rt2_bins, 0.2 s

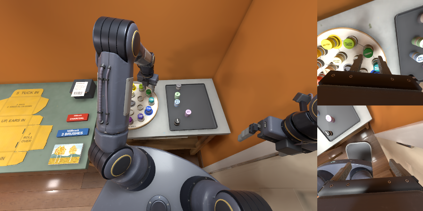R 261 -229 313, 0 0 -100, 0 -100 0, 110. L 491 275 90, 0 0 -100, 6 -100 0, 44. Base. Head 22 58. Camera 36 26 730, 49 20 -85, 38 -93 0

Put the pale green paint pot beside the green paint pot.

0 128 128 128 128 128 128 0 140 95 127 129 128 122 154 128 128 128 128 128
